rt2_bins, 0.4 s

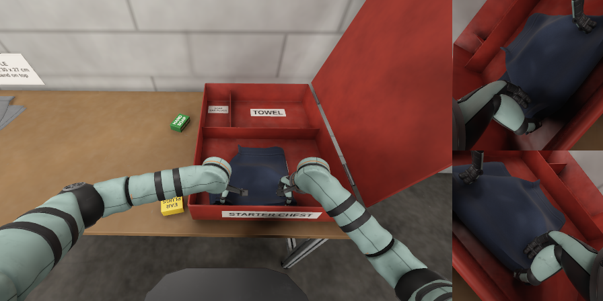R 391 -193 841, -33 0 -95, 94 8 -33, 32, tips 13 17 104, 17 62 105, 3 62 105. L 392 8 840, -33 0 -95, -94 9 33, 31, tips 12 -17 104, 17 -62 104, 3 -61 105. Base. Head 0 49. Camera 91 -1 1466, 63 0 -78, 0 -100 0

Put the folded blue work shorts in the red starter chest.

0 122 128 130 128 141 128 195 129 134 128 128 126 128 128 127 128 122 128 130 128 142 128 208 129 115 126 128 133 127 128 130 127 128 128 128 128 128
